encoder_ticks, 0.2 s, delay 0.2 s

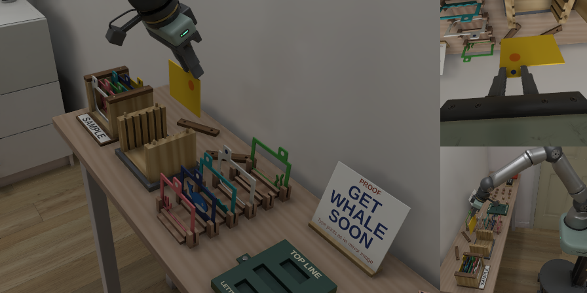R joints -3 32 20 88 -30 39 38, 678 164 240, 45 0 -89, 0 100 0, 24. Torso joints 524. Camera 253 -512 612, 49 66 -57, 82 -58 2
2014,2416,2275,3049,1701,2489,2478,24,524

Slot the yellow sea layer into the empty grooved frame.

1965,2422,2258,3062,1685,2474,2532,15,524
